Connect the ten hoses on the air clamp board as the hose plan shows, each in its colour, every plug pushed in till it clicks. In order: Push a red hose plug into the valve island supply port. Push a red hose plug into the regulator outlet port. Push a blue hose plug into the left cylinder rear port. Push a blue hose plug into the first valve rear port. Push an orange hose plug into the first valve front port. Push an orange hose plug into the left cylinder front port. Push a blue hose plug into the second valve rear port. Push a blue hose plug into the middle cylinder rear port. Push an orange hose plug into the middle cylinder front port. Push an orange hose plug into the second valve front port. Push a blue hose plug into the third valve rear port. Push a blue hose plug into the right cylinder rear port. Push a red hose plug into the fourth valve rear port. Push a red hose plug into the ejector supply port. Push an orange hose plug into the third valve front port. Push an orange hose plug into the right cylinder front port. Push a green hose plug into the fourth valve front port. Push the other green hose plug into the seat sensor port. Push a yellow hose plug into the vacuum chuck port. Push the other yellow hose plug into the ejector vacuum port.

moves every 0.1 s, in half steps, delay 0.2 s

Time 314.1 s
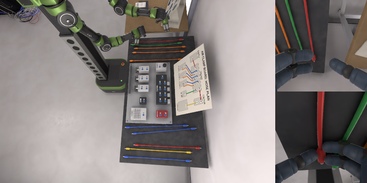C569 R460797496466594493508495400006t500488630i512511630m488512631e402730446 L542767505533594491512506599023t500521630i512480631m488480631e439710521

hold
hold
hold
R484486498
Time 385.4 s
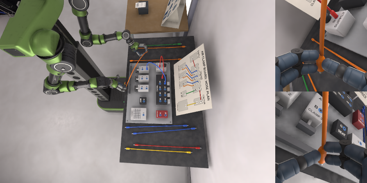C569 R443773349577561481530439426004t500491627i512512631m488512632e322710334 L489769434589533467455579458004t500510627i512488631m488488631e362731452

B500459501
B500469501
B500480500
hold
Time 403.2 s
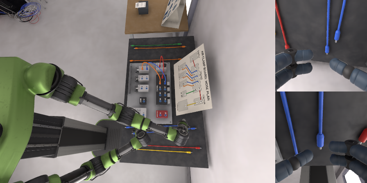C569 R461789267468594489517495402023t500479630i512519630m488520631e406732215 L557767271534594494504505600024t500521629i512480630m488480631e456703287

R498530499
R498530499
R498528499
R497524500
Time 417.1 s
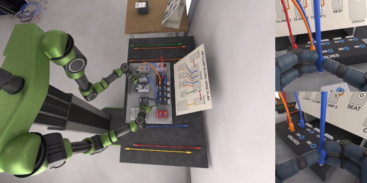C569 R513769337573527562567487427004t500491627i512511631m488512632e408734251 L492767372596527489484515402004t500509628i512488631m488488632e380733337

R569490598503496500500 L481510558500478497500
R547498574 L484516543501484498500
R528506549 L487518530501488498500
R513508525 L492514514
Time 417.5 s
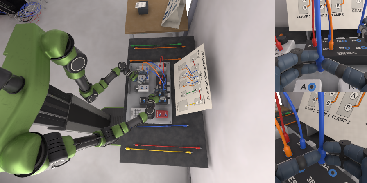C569 R524768353572525565569488428004t500491627i512511631m488512632e426727263 L490768381596526500496514401004t500509628i512488631m488488632e382733335

Rt500510495i500491495m500489494 L495508506
Rt500507497i500492496m500491495
Rt500507496
Rt500508496
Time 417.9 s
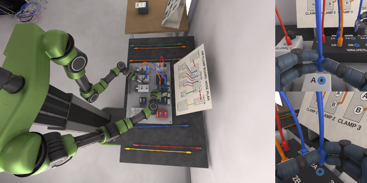C569 R527769357572525565569488428004t500491628i512512631m488512632e429725266 L489770384597526504500514401004t500509628i512488631m488488632e382733334

hold
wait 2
R497498498501500498500 L498498496
hold
hold
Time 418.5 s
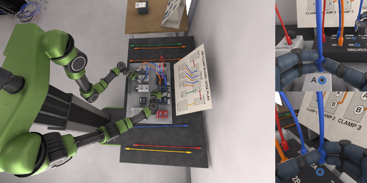C569 R527769357572525565569488428004t500491628i512512631m488512632e429725266 L489770385596526504500514401004t500509628i512488631m488488632e382733334

R500498497
hold
hold
hold
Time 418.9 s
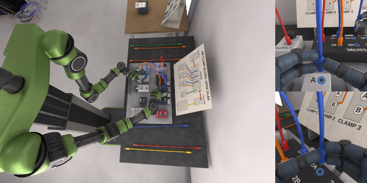C569 R527769357572525565569488428004t500491628i512512631m488512632e429725266 L489770384596526504500514401004t500509628i512488631m488488632e382733334

R497502500 L498502499
R496508499 L497506500
R494514501500498497500 L497512500
R494518501501498496500 L496518499
R494518501 L496518499499500502500
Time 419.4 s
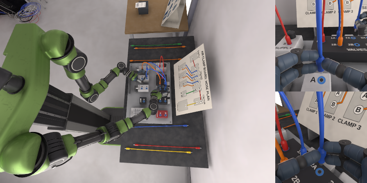C569 R527770357572525565569488428004t500491628i512512631m488512632e430724266 L489771384597526504500514401004t500509628i512488631m488488632e382733335

R496518499 L496516499
R497516500501500498500 L498514499
R498514499 L498514499
R498512499 L498514499
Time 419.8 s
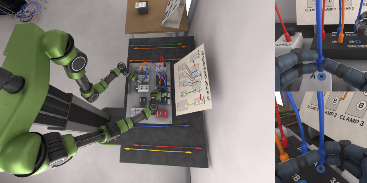C569 R527774358572523566569487429004t500491628i512512631m488512632e431723267 L488774385596527504500513401004t500509628i512488631m488488632e383733335

R498512499 L498512499
R498512499 L498512499
R498510499 L498510499
R497512498 L498510499
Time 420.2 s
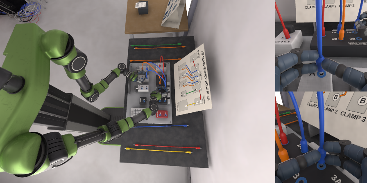C569 R527776358572523566569487429004t500491628i512512631m488512632e433722268 L489777385596527504500513401004t500509628i512488631m488488632e383733336

R497512498m500491494 L498512499
R498516499t500509495i500491495m500490494 L498514499t500491495i500508496m500510494
R498518499t500510494i500490494m500489493 L498516499t500490494i500509495m500511493
R498518499t500511492i500489493m500488492 L498516499t500489493i500510494m500512492
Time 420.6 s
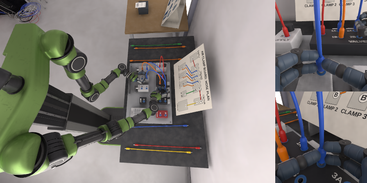C569 R527777358572522566569487429004t500491628i512512631m488512632e434721269 L488778385596526504500514401004t500509628i512488631m488488632e384734336

R497520498 L498518499
R497522498t500511493 L498522499
R497524498 L500522500
R498520499 L500520500
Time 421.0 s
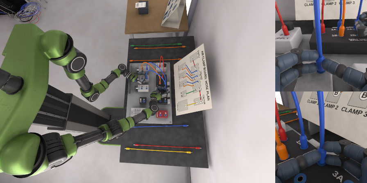C569 R527778358572522566569487429004t500491627i512512631m488512632e436720270 L488779384597526504500514401004t500509628i512488631m488488632e384734337

hold
hold
hold
hold
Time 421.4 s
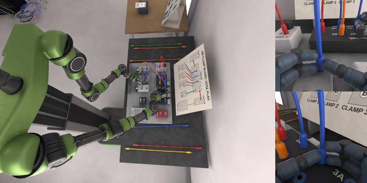C569 R527779358572522566569487429004t500491627i512512631m488512632e437719271 L488780384597526504500514401004t500509627i512487631m488488632e384734337

R497504498 L498504499
R498494499 L498494499
R498492499 L498492499
hold
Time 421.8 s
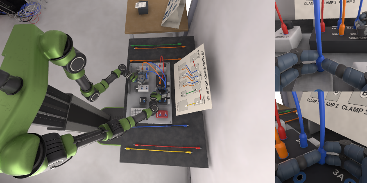C569 R527779358572523566569487429004t500491627i512512631m488512632e436720270 L488780384596526504500514401004t500509627i512487631m488488632e384734337

hold
hold
hold
R498496499 L497498500
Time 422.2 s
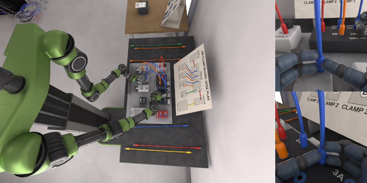C569 R527779358572523566569487429004t500491627i512512631m488512632e434721269 L489780384596527504500513401004t500509627i512488631m488488632e384734336

R498500499 L497502500m500512493
R498502499t500506496i500493495m500492494 Lt500494496i500506496m500508495
Rt500496500i500502498m500501497 Lt500504500i500498498m500499497
Rt500489502i500507499m500507499 L498502499t500511502i500493500m500493499
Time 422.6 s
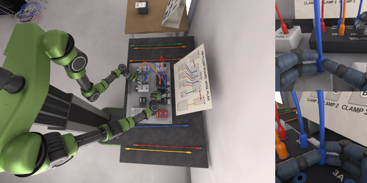C569 R527779358572523566569487429004t500491627i512512631m488512632e435721269 L488780385596526504500513401004t500509627i512488631m488488632e384734336

Rt500488503i500508500m500508500 Lt500512502i500492500m500492499
Rt500490503i500507501 Lt500509502
Rt500496501i500503500m500503500 Li500497500m500497500
Rt500499500i500501500 L497500498t500501500
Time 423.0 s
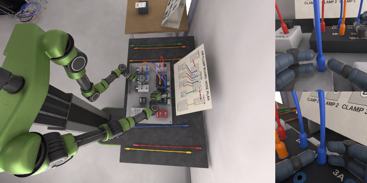C569 R527779358572523566569487429024t500479630i512520631m488520631e435720270 L489780385596527504500513401023t500521629i512480630m488481630e384734337

R495496496 L494498498
R490488487501498496500 L481494498499500502500t500499500
R485474476500494493500 L467486500495500506500
R487444465498486483500 L456474499488500516500
R491410456495478474500 L450464497482502527500
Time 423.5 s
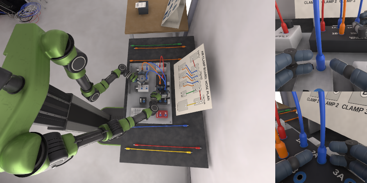C569 R526778357572522566570486429024t500479630i512520630m488520631e433722268 L487780385596528503500513401024t500521629i512480630m488480630e384733335

R502380448490470464500 L452458491478502541500
R508366443483466459500 L457456484476502552500
R509366442476464456500 L463454479477500560500
R509370442470466457500 L469452471477498563500
